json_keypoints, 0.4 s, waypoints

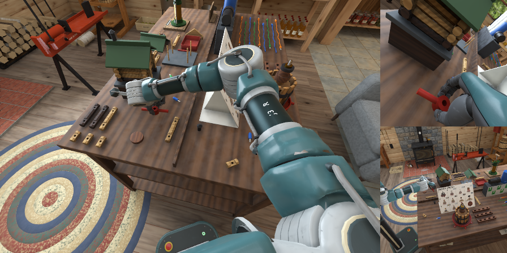R 640 -7 79, 0 0 -100, 89 -45 0, 23, tips 15 27 124, 24 64 126, 6 66 125, -10 40 60, -21 39 54. Base. Camera 125 -21 631, 55 -17 -82, -29 -96 0
{"arm": {"points": [639.1, -6.8, 199.2, 620.6, 2.6, 79.1, 658.7, -16.8, 79.3], "thumb": [15.4, 27.5, 124.2], "index": [24.1, 64.4, 125.5], "middle": [6.1, 66.0, 125.2], "ring": [-9.8, 40.3, 59.8], "little": [-21.0, 39.3, 54.4]}, "base": [0.0, 0.0, 0.000]}

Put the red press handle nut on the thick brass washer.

{"arm": {"points": [632.3, -73.6, 280.7, 619.2, -69.4, 160.7, 645.7, -79.3, 160.8], "thumb": [17.4, 50.1, 117.2], "index": [22.2, 54.3, 122.5], "middle": [5.5, 55.0, 121.2], "ring": [-9.7, 42.0, 56.3], "little": [-21.0, 40.3, 52.4]}, "base": [-0.1, 0.1, 0.001]}
